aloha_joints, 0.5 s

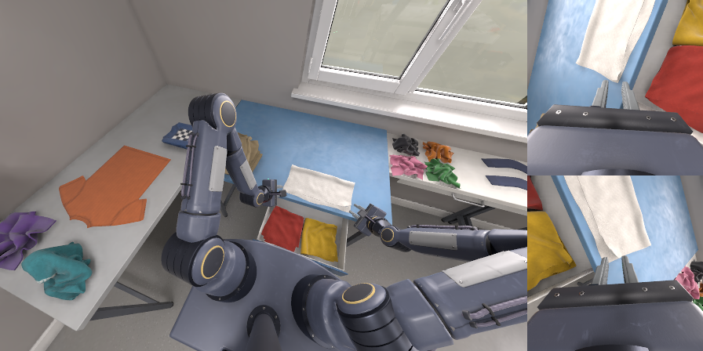R joints 44 46 12 125 -42 -28 -81, 455 -261 830, 66 31 -69, 75 -31 58, 24. L joints -2 57 -1 130 -8 -48 -81, 445 76 831, 63 -35 -69, -77 -26 -58, 24. Torso joints 553. Base. Camera 40 21 1554, 53 18 -83, 32 -95 0
[-0.034, 1.003, -0.023, 2.277, -0.134, -0.836, -1.409, 0.22, 0.763, 0.800, 0.210, 2.173, -0.728, -0.487, -1.406, 0.22, 0.553, 0.000, 0.000, 0.000]

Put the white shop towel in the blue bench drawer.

[-0.121, 0.923, -0.030, 2.279, 0.022, -0.701, -1.394, 0.29, 0.775, 0.733, 0.307, 2.120, -0.825, -0.249, -1.306, 0.29, 0.553, 0.000, 0.000, 0.000]
